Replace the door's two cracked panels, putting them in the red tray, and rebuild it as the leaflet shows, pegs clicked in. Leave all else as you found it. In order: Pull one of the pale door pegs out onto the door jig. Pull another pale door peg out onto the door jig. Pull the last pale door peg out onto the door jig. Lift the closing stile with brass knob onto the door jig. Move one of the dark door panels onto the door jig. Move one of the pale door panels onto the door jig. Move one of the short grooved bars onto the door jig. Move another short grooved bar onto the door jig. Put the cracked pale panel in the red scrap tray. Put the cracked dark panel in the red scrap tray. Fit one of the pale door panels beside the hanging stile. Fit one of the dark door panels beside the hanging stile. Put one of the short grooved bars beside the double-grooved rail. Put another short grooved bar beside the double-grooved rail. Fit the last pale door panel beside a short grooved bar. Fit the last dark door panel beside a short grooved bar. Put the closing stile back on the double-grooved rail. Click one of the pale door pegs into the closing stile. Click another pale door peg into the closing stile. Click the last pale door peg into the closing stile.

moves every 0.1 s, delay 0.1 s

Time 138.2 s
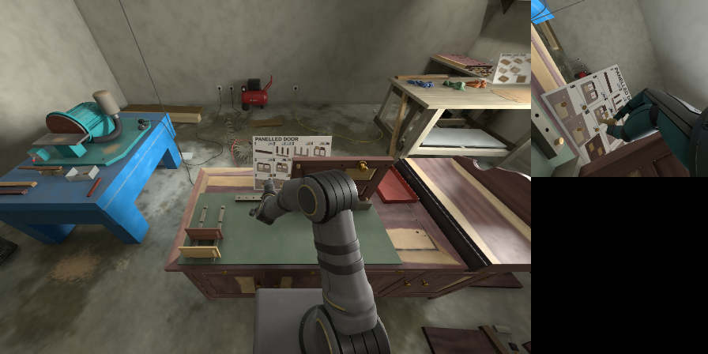C545 R507656388529577557487444582003t513528605i513551605m506538553e527568305 E500545

R494526522485479480500
R494526522485478479500
R493526521486478479500
R493527521487479480500
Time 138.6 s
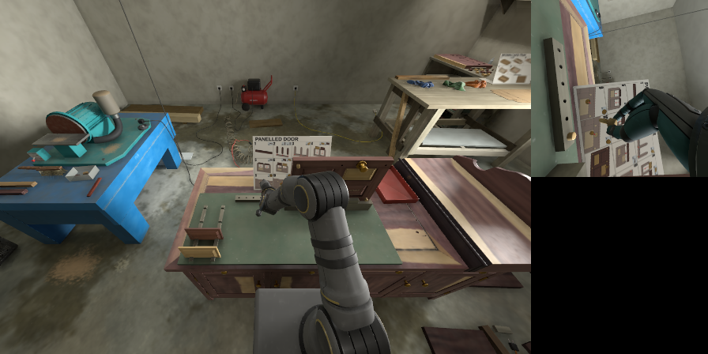C545 R504667396536578551449471581003t513528605i513551605m506538553e526573310 E500545

R493527519488481482500
R495528516489484485500
R496527510492489490500
R498525505496494495500
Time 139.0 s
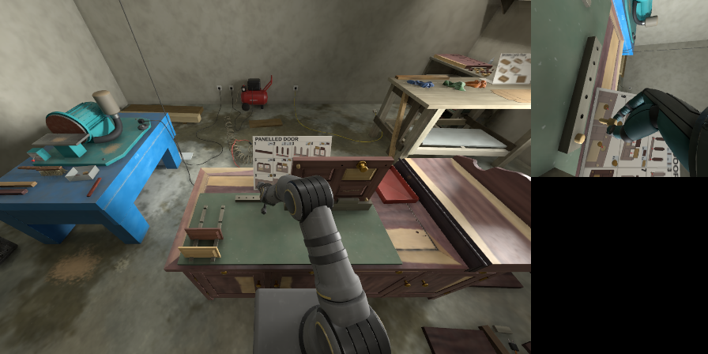C545 R501677403542577548428496569003t513528605i513551605m506538553e522581314 E500545

R500517502499498498500
hold
hold
hold
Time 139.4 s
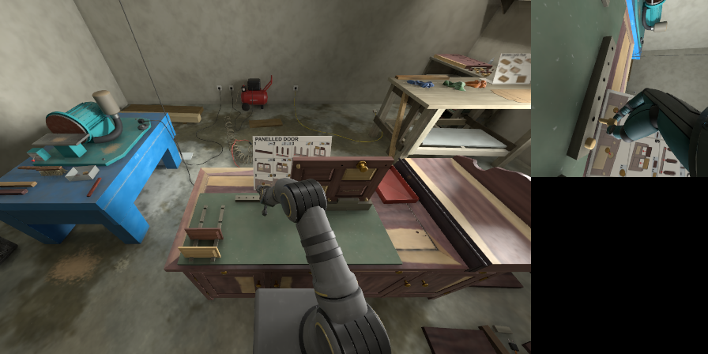C545 R501683404543576548426500567003t513528605i513551605m506538553e520586316 E500545

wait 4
R501504499499500500500
R501508499
R501512499499500501500
R501513499
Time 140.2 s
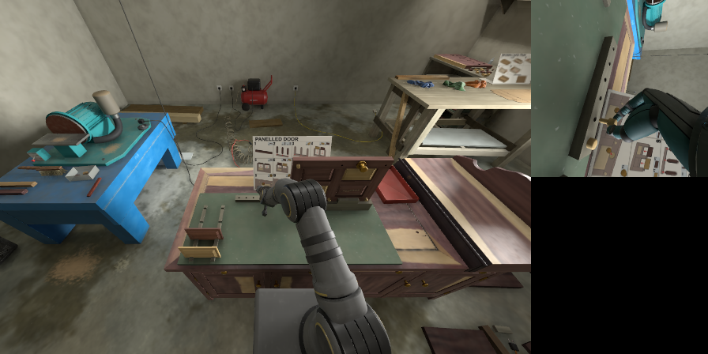C545 R501684403543577548426500567003t513528605i513551605m506538553e520587317 E500545

R501513500e506510506
R501512500
R501509500
hold
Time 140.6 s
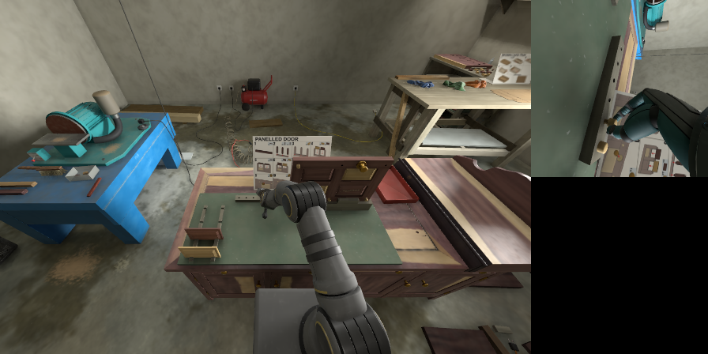C545 R501689403542577547426500567003t513528605i513551605m506538553e522590319 E500545

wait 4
Rt501504499i501496499
Rt500499500i500499500
Ri500501500
Rt500499500i500502500
Rt500498500i500502500
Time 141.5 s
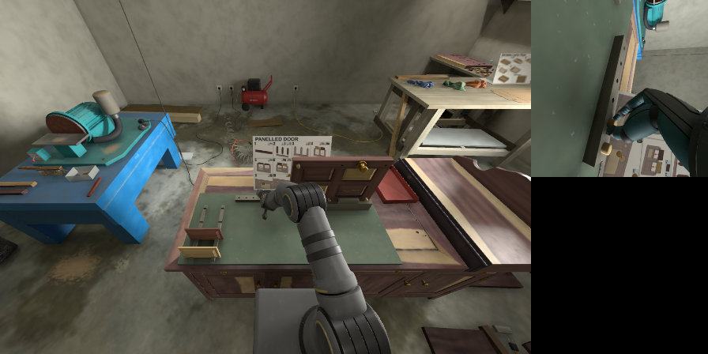C545 R501690403542577547426500567005t513527605i513551605m506538553e522591319 E500545

Rt500497500i500503500
Rt500494500i499506500m500499504
Rm500500505
Ri500503500m500500505
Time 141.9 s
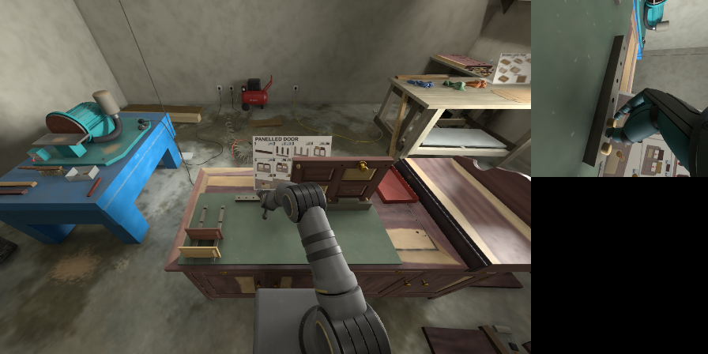C545 R501690403542577547426500567012t512522605i513557605m506537555e522591319 E500545

Rm500500505
Rm500500504
Rm500499503
Rm500500502
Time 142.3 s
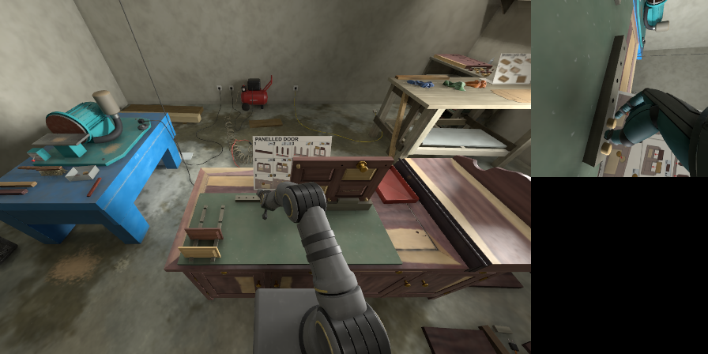C545 R501690403542577547426500567015t512520605i513559605m506537560e522591319 E500545

hold
R501492500
R501480500
R502469497502503503500
R503464492505508508500
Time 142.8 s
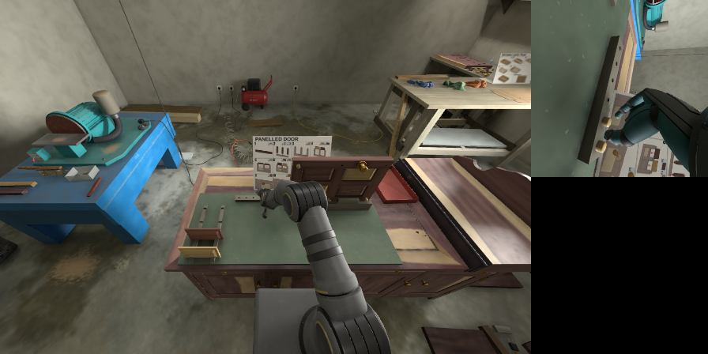C545 R501687403542577547426500567015t512520605i513559605m506537562e522589318 E500545

R505466487509514514500
R507469483512518518500
R508472481514521520500
R508473481514522521500
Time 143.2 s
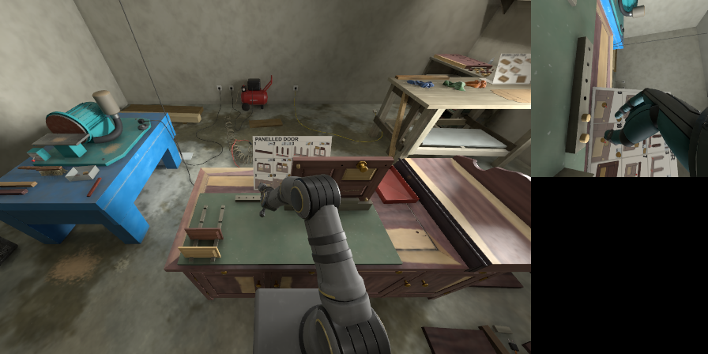C545 R503674398537579549440480577015t512520605i513559605m506537562e525580314 E500545

R509473481514522521500
R508473481514521521500
R508473480514521521500
R508474480514522521500
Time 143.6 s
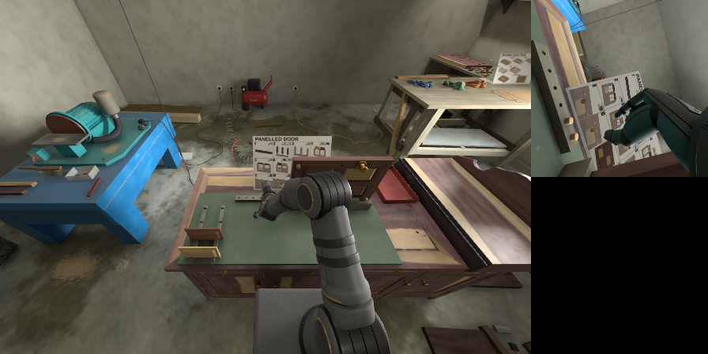C545 R505664392530579554471453584015t512520605i513559605m506537562e528574311 E500545

R508474480514522521500
R508474481514522521500e501493494
R508474481514522521500
R510474482514522521500
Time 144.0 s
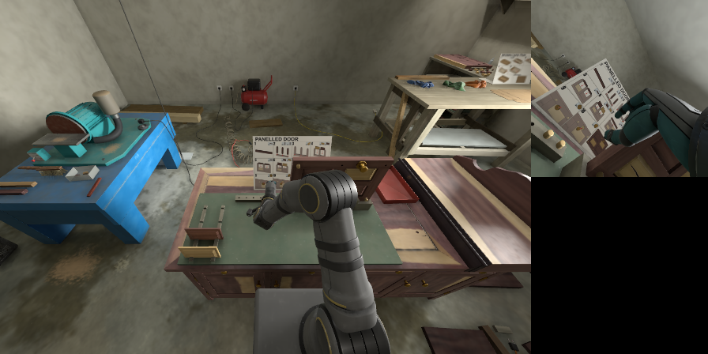C545 R508655385525576560508436577015t512520605i513559605m506537562e528570307 E500545

R512474484514522521500
R514473486514522521500
R517473489514522521500
R519472491514522521500
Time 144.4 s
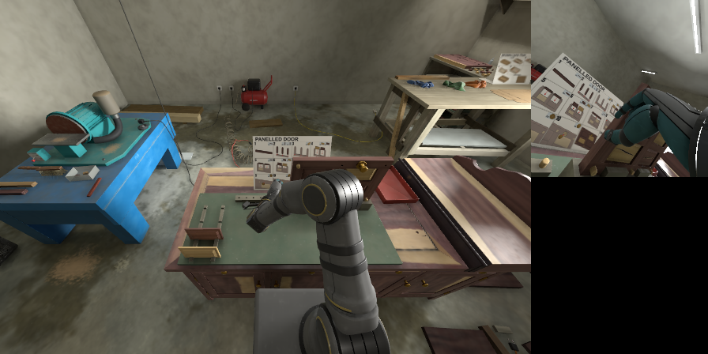C545 R512645379522571567544431558015t512520605i513559605m506537562e529567304 E500545

R524472495514522521500
R527471498514522521500
R531471501514522521500
R531472502513521520500
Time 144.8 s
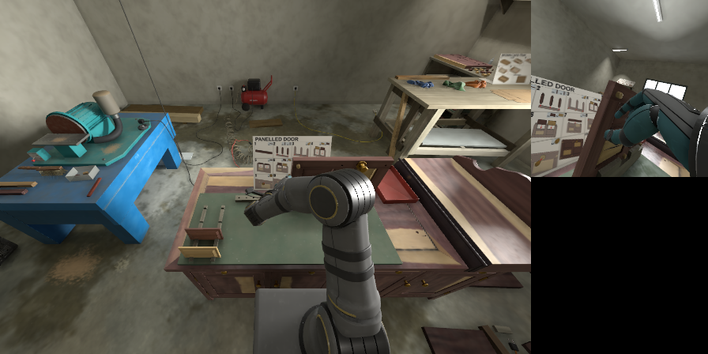C545 R520635377523564573574440530015t512520605i513559605m506537562e531563301 E500545

R529474503512519518500
R524479504510515515500
R517485507507510510500
R511492512504506505500
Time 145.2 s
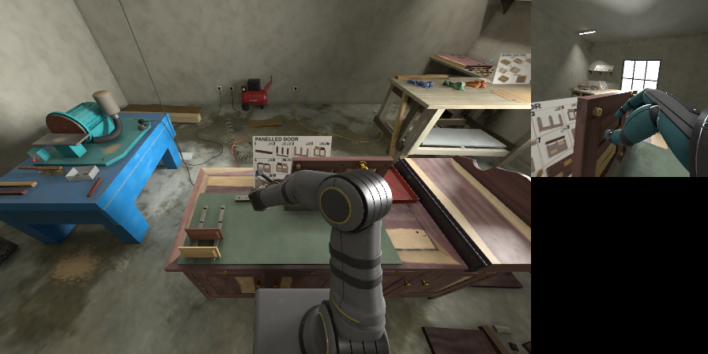C545 R530626378526559576589455504015t512520605i513559605m506537562e534560296 E500545

R505496512
R502499508
hold
hold
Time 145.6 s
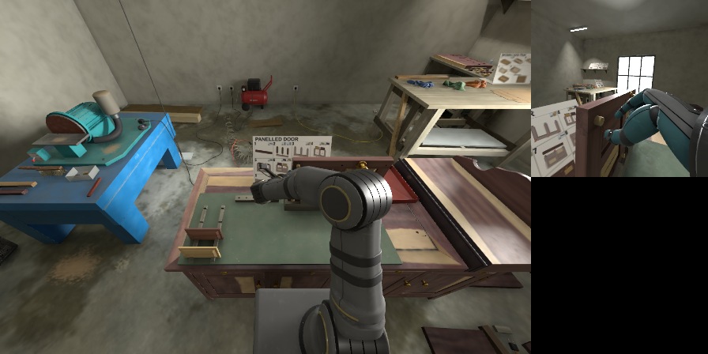C545 R532624382527558577591458500015t512520605i513559605m506537562e534560297 E500545

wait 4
R500500507500500501500
R500500513
R500500517
R500500516
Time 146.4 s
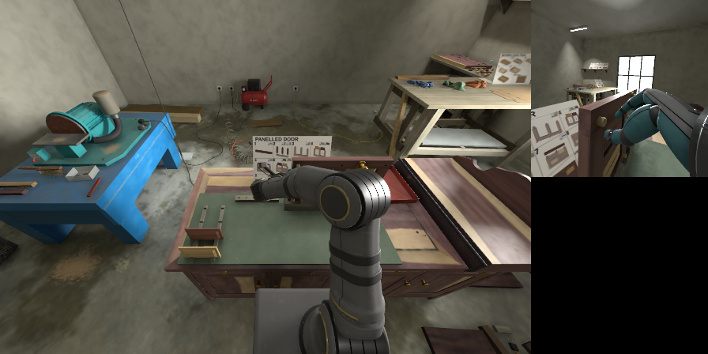C545 R532624384527558577591458500015t512520605i513559605m506537562e534561299 E500545

R500500511
hold
R501500501
hold
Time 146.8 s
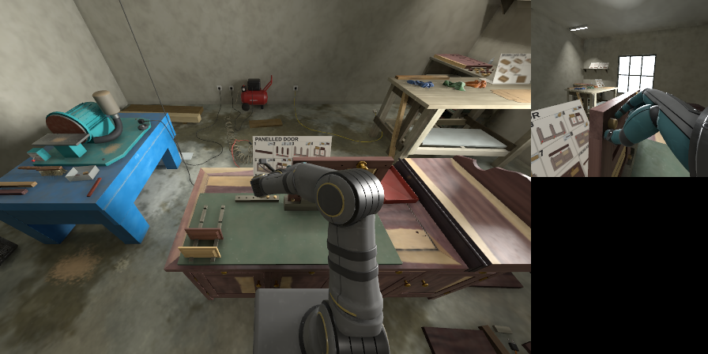C545 R531624388527558577591458500015t512520605i513559605m506537562e534563301 E500545

hold
Rt500506500i500495500
hold
Rt500506500i500494500
Rt500506500i500494500
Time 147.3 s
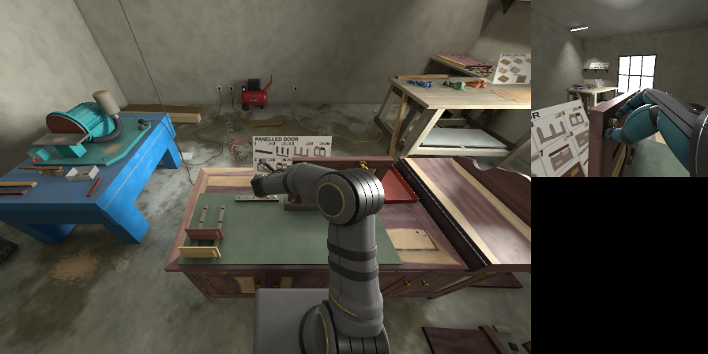C545 R532624388527558577591458500009t513524605i513555606m506537562e534563301 E500545

Rt500505500i500494500
Rt500501500i501494500
Rt501511496i502489496
Rt502522491i504479490m500500497
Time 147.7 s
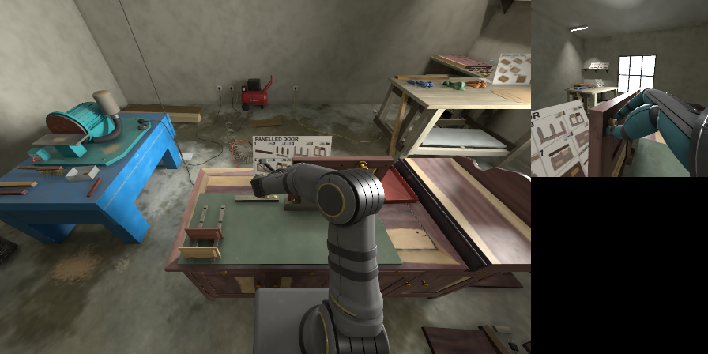C545 R531624388527558577591458500005t513526605i513551606m506537562e534563301 E500545

Rt504531485i506472484
hold
Rm500500497
hold
Rm500500497
hold
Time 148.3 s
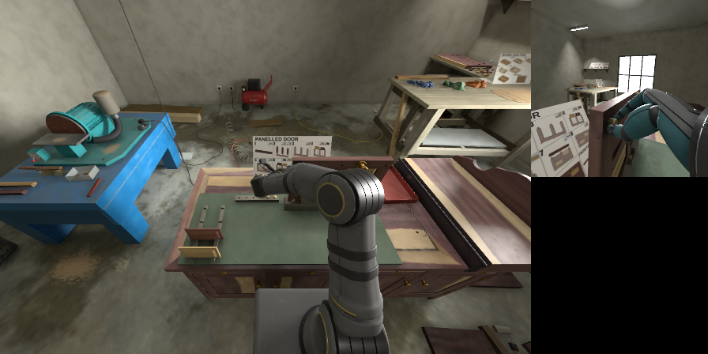C545 R531625388527558577591458500002t513529604i513549605m506537558e534563301 E500545

Rt503529486m500500498
hold
Rm500500498
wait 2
R501499496m500501498
R501499493
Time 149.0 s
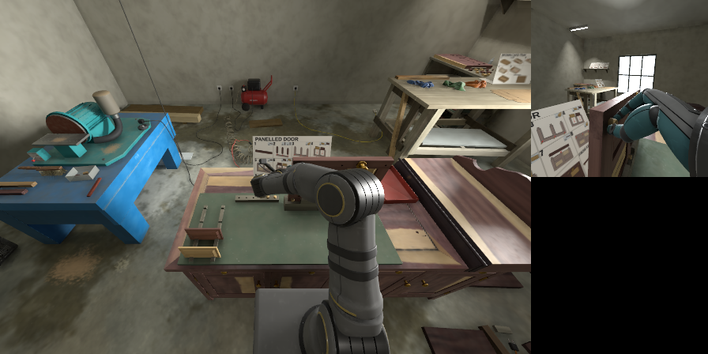C545 R531624388527558577591458500002t513529604i513549605m506537554e534563301 E500545

R501500490
R500500490
R500500491
R500500491
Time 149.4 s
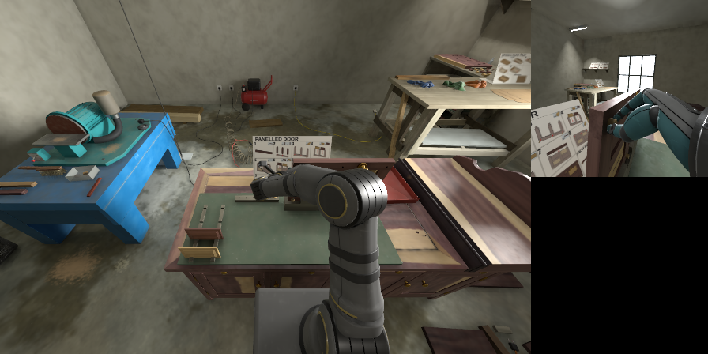C545 R532625385527558577591458500002t513529604i513549605m506538552e534562299 E500545

hold
hold
hold
hold
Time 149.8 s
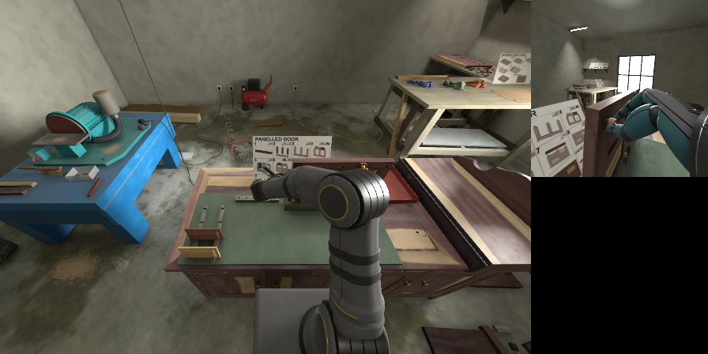C545 R531625383527558577591458500002t514529604i513549605m506538552e534561298 E500545

R501500499
Rt502526488i505475487
Rt501521492i504479491
R501500498t500518493i503483493
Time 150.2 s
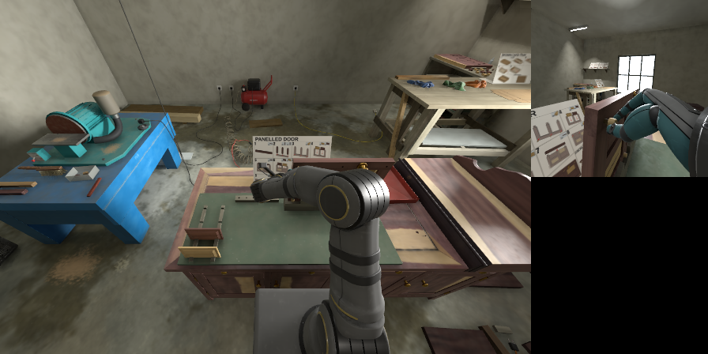C545 R531625383527558577591458500002t514529605i513549605m506538552e534561298 E500545

R501500494t500515494i503485494
R500500489499500500500t500513495i503487495
R498501486498499499500t500512497i502488496
R495503487497497497500t501511497i501489496
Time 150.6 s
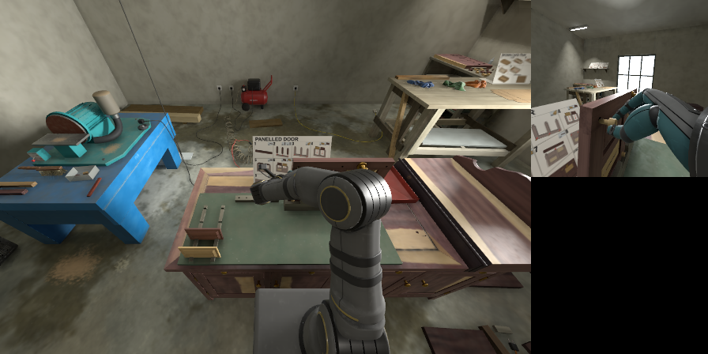C545 R531625381527558577591458500003t512528604i515550606m506538552e534560297 E500545

R488511492495492492500t502510497i500490496
R480518497492487487500i501491497
R473524500489483483500t503510497i501491497
R470527501487480481500i501492497e493512515
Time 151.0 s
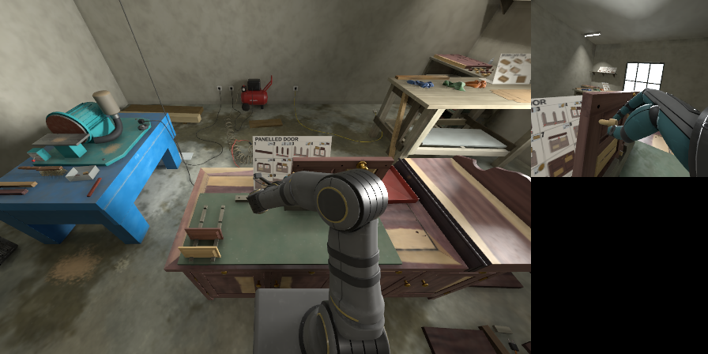C545 R527628378525560576586451510004t511528605i514550605m506538552e533560297 E500545

R471527502486479480500
R473527505486479480500t502509497
R476526507487480480500i501492498m500500501
R478525509487480480500t502509498
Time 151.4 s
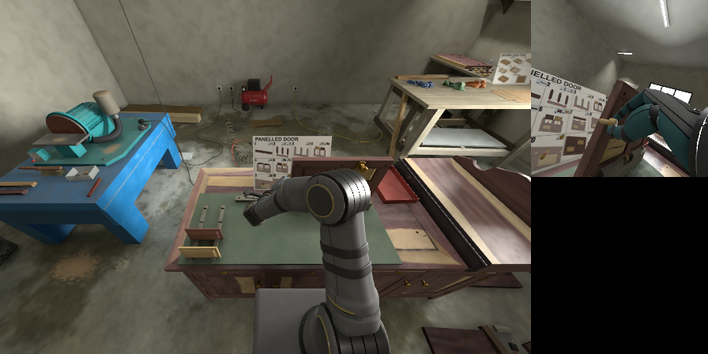C545 R517638379523567571566436539004t512528605i513550605m506538552e530565302 E500545

R480523511487479480500
R482523512486479480500
R484523514486479480500
R485523515487480480500
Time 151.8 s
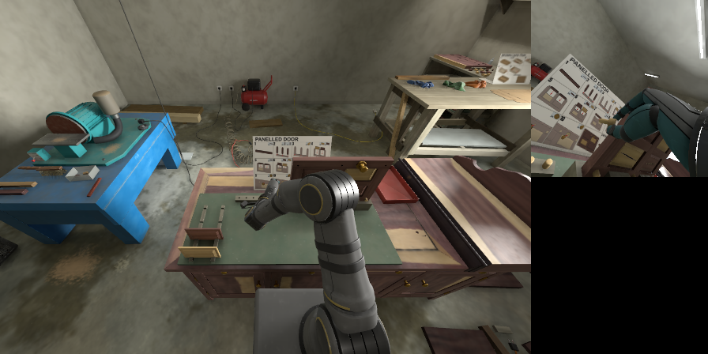C545 R509647382524572565536431563004t513528605i513551606m506538553e528568306 E500545

R486522517487479480500
R487521517487479481500
R488521518486479481500
R488522517486480481500
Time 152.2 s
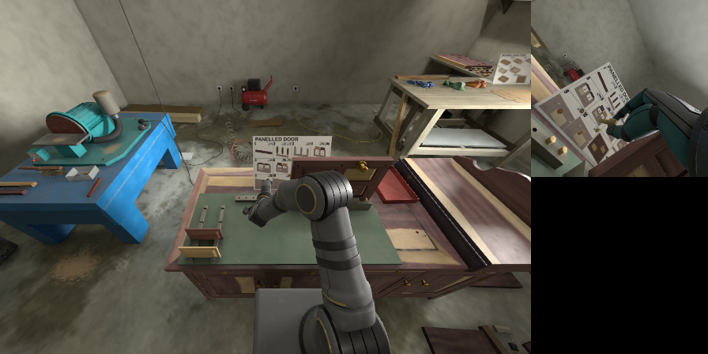C545 R503656388527576559501438579004t513528605i513551606m506538553e527571308 E500545

R488521518486480480500
R488522518487479480500
R487521518487479480500
R488522517487479481500
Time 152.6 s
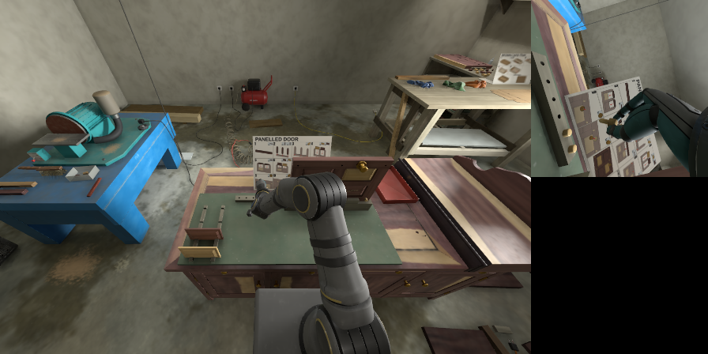C545 R498665395533578553462460583004t513528605i513551606m506538553e526575311 E500545

R488521517486480481500
R488522517487480481500
R489523515488482483500
R490525512490485486500e486522508
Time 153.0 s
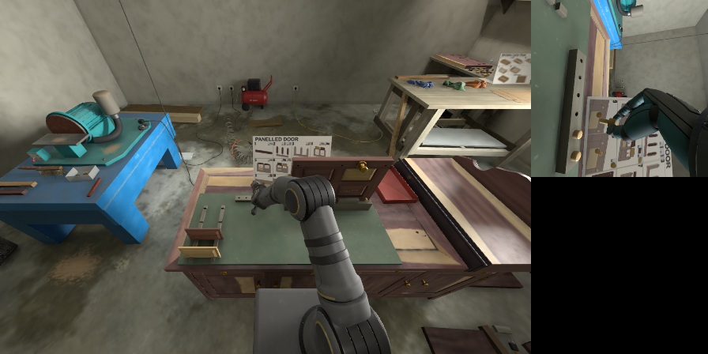C545 R494673401540578549435486575004t513528605i513551606m506538553e522580313 E500545

R493525508493490491500e490521508
R496523504496494495500e495519508
R500515502499498498500
hold
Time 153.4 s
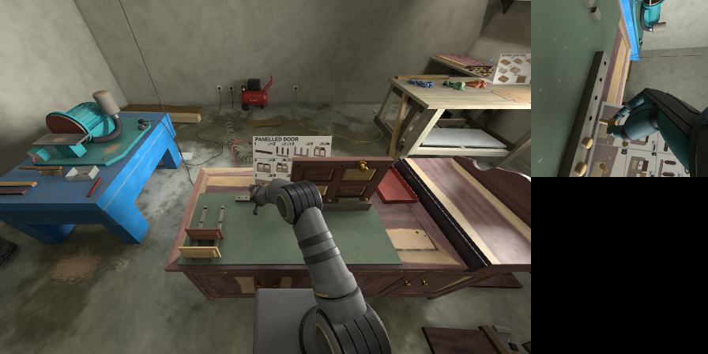C545 R492682403543577547426500567004t513528605i513551606m506538553e518587316 E500545

hold
hold
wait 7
R501503499
R502508499501500502500
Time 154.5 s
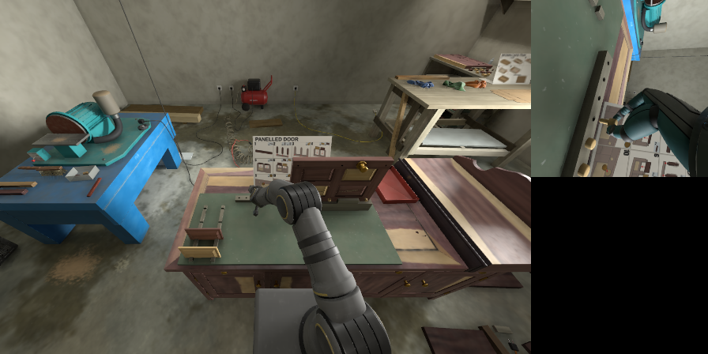C545 R492683403543577548426500567004t513528605i513551606m506538553e518589317 E500545

R502512499
R501513500
R500513500
R501513500
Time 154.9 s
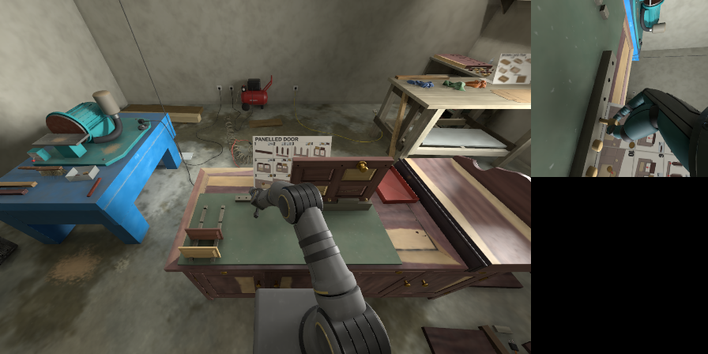C545 R492686403542577548426498567004t513528605i513551606m506538553e519591318 E500545

R501509500
hold
hold
hold
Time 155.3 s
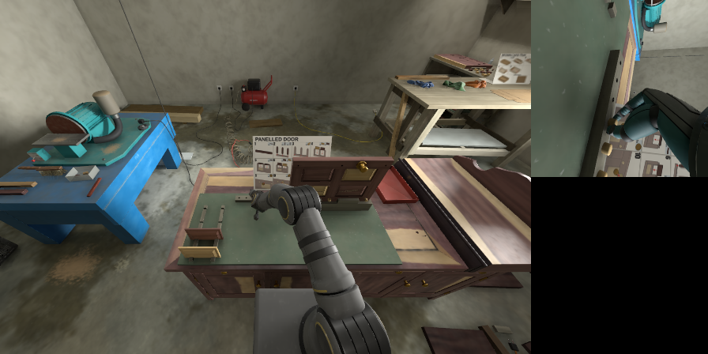C545 R492690403542577548426498567004t513528605i513551606m506538553e519594319 E500545

Rt501506498i501493498
Rt500502499i500498499
Rt500499500i500501500
Rt500499500
Rt500498500i500502500
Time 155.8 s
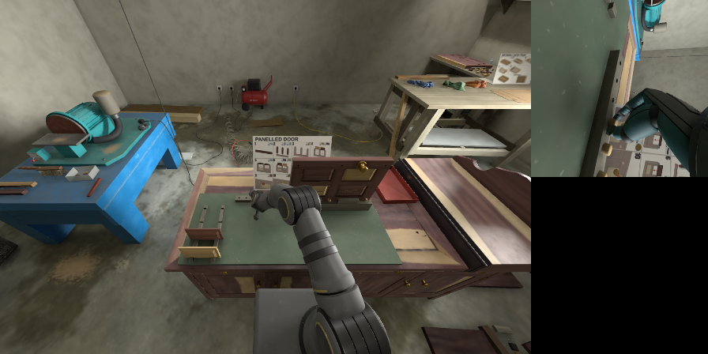C545 R492690403542577548426498567006t513527605i513552606m506538553e519594319 E500545

Ri500502500
Rt500495500i499505500m500500501
Rt500494500i499506500m500500502
Ri500505500m500499503
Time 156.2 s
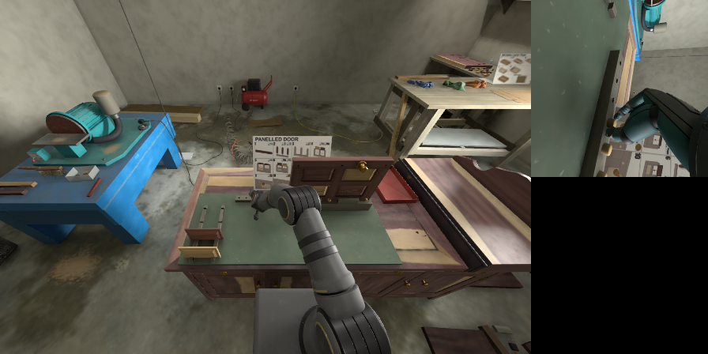C545 R492690403542577548426498567011t512523605i513555606m506538554e519594319 E500545

Rm499499506
Rm499499507
hold
Ri500499500
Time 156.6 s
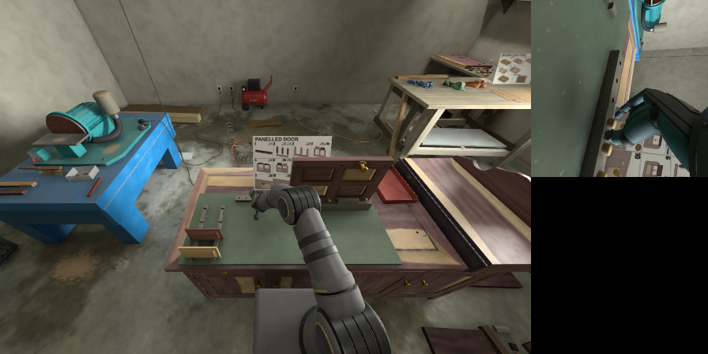C545 R492690403542577548426498567016t512520605i513559606m505536560e519594319 E500545

hold
R501497500
R501487500
R501474499
R502457496502503501500
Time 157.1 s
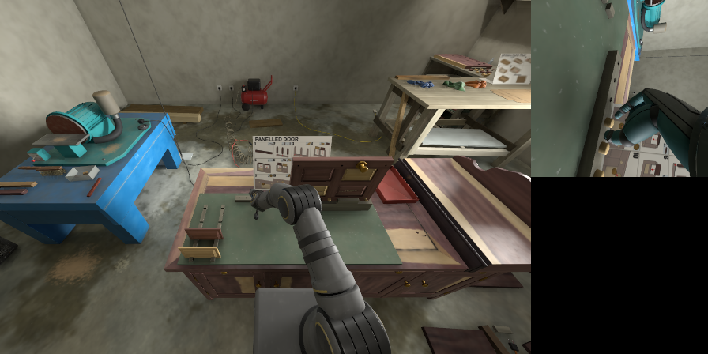C545 R492688403542577548426498567015t512519605i513559606m505537562e519593319 E500545

R505446492504507502500
R507436488507511503500e502454474
R509431485508514504500e503454469
R510428483509516505500e504456465
